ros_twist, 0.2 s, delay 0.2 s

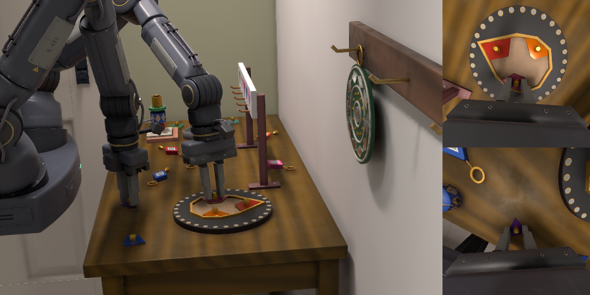R 304 -87 20, 0 0 -100, 64 -77 0, 25. L 493 -126 34, 6 -12 -99, -92 -39 0, 20. Base. Camera 447 -1550 603, 5 95 -31, 100 -6 -5

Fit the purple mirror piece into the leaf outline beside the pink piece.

right_twist: {linear: {x: 0.000, y: -0.002, z: 0.003}, angular: {x: 0.00, y: 0.00, z: 0.00}}
right_gripper: {position: 0.008}
left_twist: {linear: {x: -0.001, y: 0.001, z: 0.002}, angular: {x: 0.00, y: 0.00, z: 0.00}}
left_gripper: {position: 0.025}
cmd_vel: {linear: {x: 0.000, y: 0.000}, angular: {z: 0.00}}
